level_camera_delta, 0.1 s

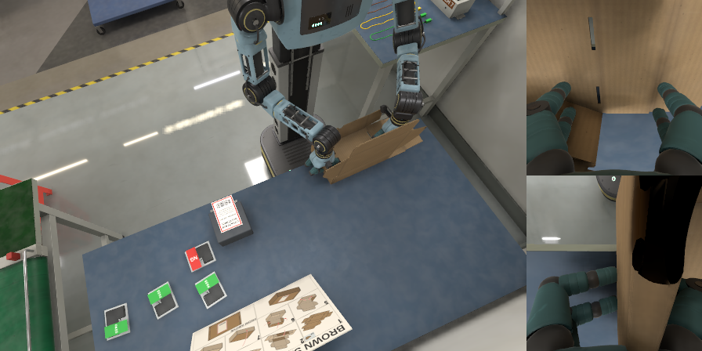R 149 1013 461, 1 100 0, 92 -1 39, 3, tips 19 -2 107, 19 17 107, -19 18 106, -19 -2 106. L 408 975 542, 3 100 -9, 92 1 39, 104, tips 19 60 131, 19 -60 131, -19 -60 131, -19 60 131. Base. Camera 1811, -6 92 40, 100 7 0

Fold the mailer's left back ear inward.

R503509502500500502497t500507495i500492495m500492496r500510493 L551498545508500503501i500499500m500501500r500500500 B500500500
